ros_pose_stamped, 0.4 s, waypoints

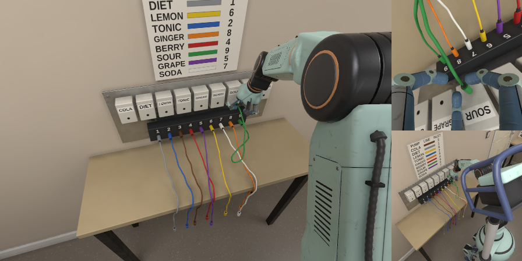R 601 -168 1048, 43 0 -90, 78 50 37, 32, tips 0 -25 133, 21 12 133, -21 12 133. Base. Camera 52 187 1515, 69 -20 -69, -28 -96 0
pose: {position: {x: 0.6008, y: -0.1677, z: 1.0484}, orientation: {x: 0.487, y: 0.845, z: 0.111, w: 0.192}}
gripper: {position: 0.0325}
thumb: {thumb_x: 0.0000, thumb_y: -0.0247, thumb_z: 0.1331}
index: {index_x: 0.0207, index_y: 0.0120, index_z: 0.1330}
middle: {middle_x: -0.0207, middle_y: 0.0122, middle_z: 0.1328}
base: {forward: 0.0000, left: 0.0000, turn_left: 0.000}

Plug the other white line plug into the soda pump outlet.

pose: {position: {x: 0.4504, y: -0.1959, z: 1.0634}, orientation: {x: 0.584, y: 0.792, z: 0.112, w: 0.138}}
gripper: {position: 0.0307}
thumb: {thumb_x: 0.0000, thumb_y: -0.0234, thumb_z: 0.1328}
index: {index_x: 0.0204, index_y: 0.0120, index_z: 0.1329}
middle: {middle_x: -0.0206, middle_y: 0.0123, middle_z: 0.1329}
